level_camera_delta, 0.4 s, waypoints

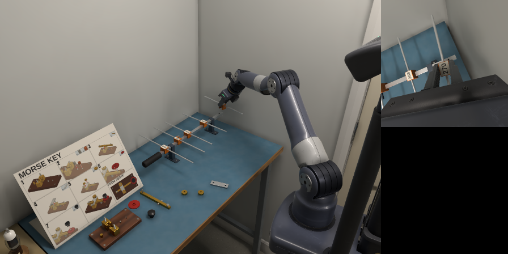R 148 837 1542, -37 83 42, 75 0 66, 23. Base. Camera 994, -1 54 84, 100 2 0

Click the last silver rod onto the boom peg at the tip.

R489519530501485500477 B500500500
